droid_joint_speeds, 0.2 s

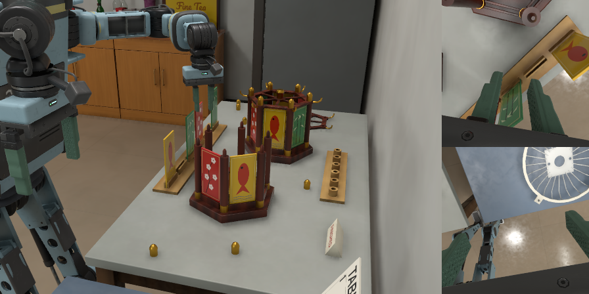R joints -18 128 27 105 121 -77 29, 412 -381 372, 0 0 -100, 0 -100 0, 110. L joints 94 60 -84 111 87 -92 -8, 424 310 238, 1 0 -100, -85 -53 -1, 30. Torso joints 510. Base. Camera 838 -898 690, -26 87 -42, 96 29 0

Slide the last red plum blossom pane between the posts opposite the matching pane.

[0.01, -0.01, 0.00, 0.00, 0.00, -0.01, 0.00, 0.00, -0.12, 0.74, 0.01, 0.19, -0.01, 0.11, -1.24, 0.73, -0.003, 0.000, 0.000, 0.00]
